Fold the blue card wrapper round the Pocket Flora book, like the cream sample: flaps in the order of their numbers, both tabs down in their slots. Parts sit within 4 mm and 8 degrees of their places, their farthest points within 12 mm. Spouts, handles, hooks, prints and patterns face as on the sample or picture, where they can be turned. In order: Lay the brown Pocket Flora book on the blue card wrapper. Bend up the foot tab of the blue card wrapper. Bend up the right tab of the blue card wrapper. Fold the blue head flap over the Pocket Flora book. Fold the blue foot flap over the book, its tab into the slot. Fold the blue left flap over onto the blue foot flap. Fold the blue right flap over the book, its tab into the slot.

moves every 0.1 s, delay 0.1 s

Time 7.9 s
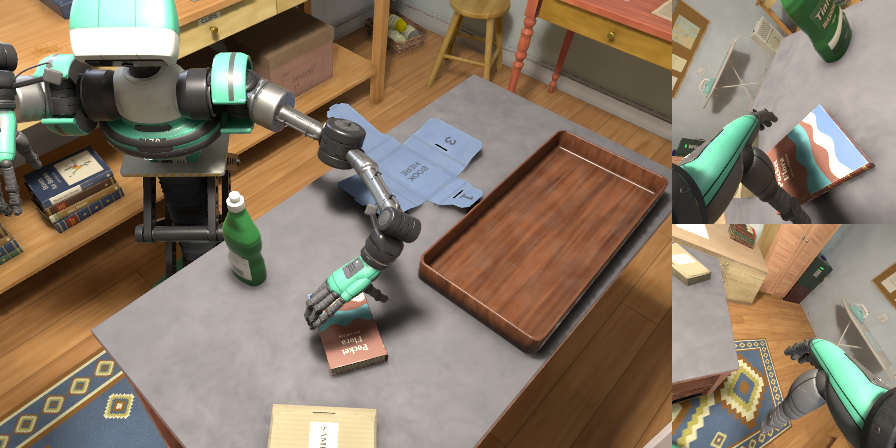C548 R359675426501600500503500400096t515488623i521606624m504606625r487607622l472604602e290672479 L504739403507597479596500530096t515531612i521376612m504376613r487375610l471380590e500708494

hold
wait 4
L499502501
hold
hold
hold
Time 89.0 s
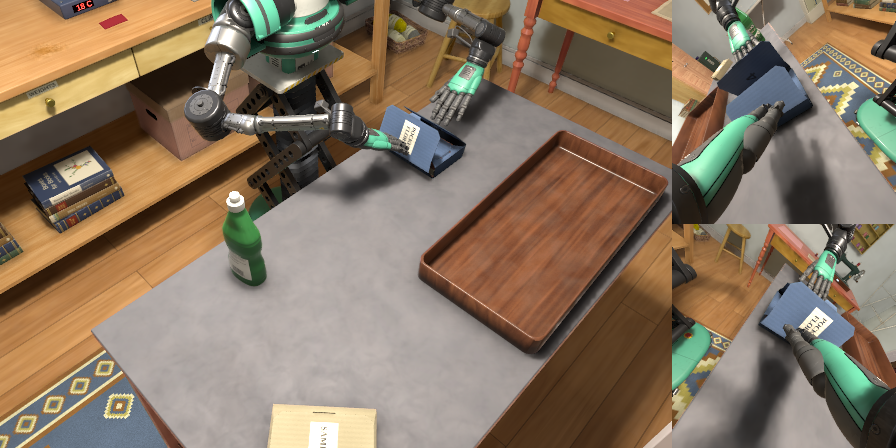C548 R519742516499600501579500562030t556604574i527644597m504654602r482644598l460622585e422707518 L581744577501600500563500578030t555396575i527357597m505346602r483355597l460377585e575713672

R512503512e509498498 L493507494
R511504512e509499499 L496508497m500501500
R510505510 L498509499
R508507508 L500507500
R505508506m501500500 L500506500m500500501
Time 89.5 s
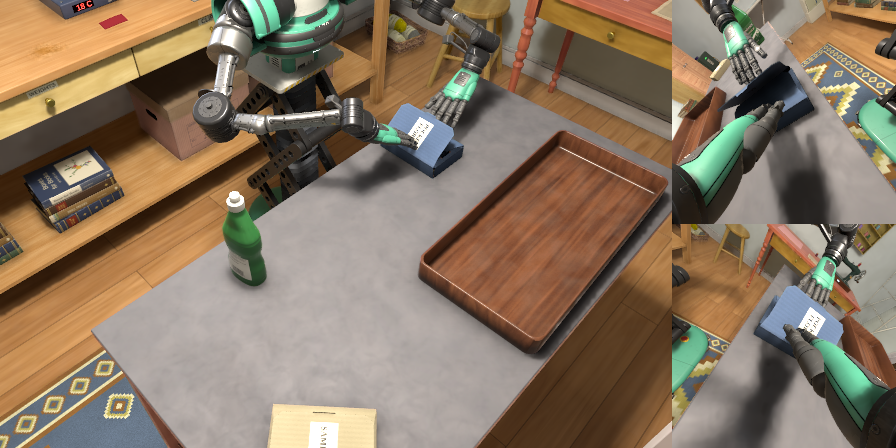C548 R525743522499600501579500562030t556604574i527644597m504654602r482644598l460622585e427708518 L578747574501600500563500578030t555396575i527357597m504346601r483355597l460377585e575715670

R503507503 Lm500499500
R502505502m501500499 Lm500502502
R501503501 Lm500502502
Lm500502502
Lm500502502
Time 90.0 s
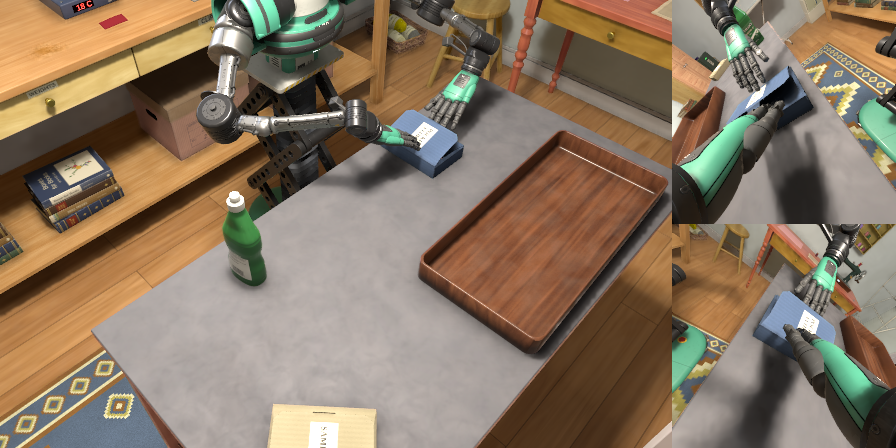C548 R527745524500600501579500562030t556604574i527644597m504654602r482644598l460622585e428710518 L578748574501600499563500578030t555396575i527357597m504346601r483355597l460377585e574715670

Rm500499501
Lm500502502
Rm501500501 L500500501m500502503
L501498501
Rm501499501 L502496501
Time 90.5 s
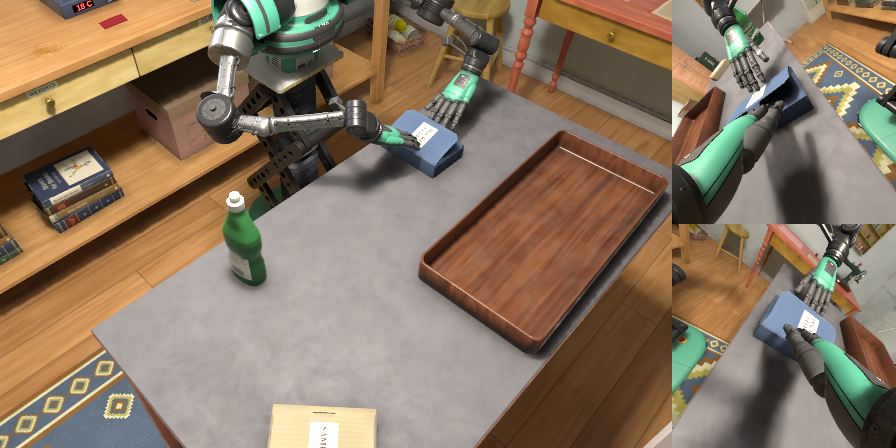C548 R527745524500600501579500562030t556604574i527644597m504654601r482644598l460622585e428710518 L578748574501600500563500578030t555396575i527357597m504347602r483355597l460377585e574715670

L503495503
R500502500 L508494508
Rm500499501 L514494514m500499499
R499503500m500498502 L520498520m500498498
R499503500 L523505523
